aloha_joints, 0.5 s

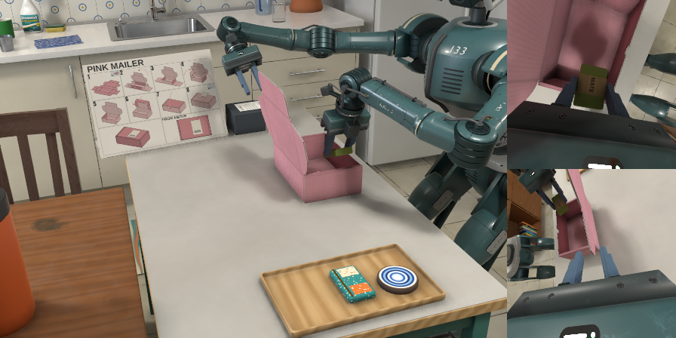R joints 89 24 -56 29 108 -109 -70, 600 -206 1021, -16 70 -69, 98 1 -21, 31. L joints 77 37 -69 104 89 -86 -19, 459 81 923, 5 -33 -94, -99 -11 -2, 50. Torso joints 318. Base. Camera 1000 1309 1515, -22 -87 -43, -96 27 -4
[1.348, 0.651, -1.205, 1.817, 1.549, -1.507, -0.337, 0.45, 1.553, 0.417, -0.980, 0.506, 1.880, -1.896, -1.224, 0.28, 0.318, 0.000, 0.000, 0.000]

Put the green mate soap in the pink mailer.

[1.241, 0.577, -1.318, 1.751, 1.452, -1.396, -0.439, 0.42, 1.552, 0.417, -0.980, 0.507, 1.880, -1.896, -1.224, 0.28, 0.318, 0.000, 0.000, 0.000]
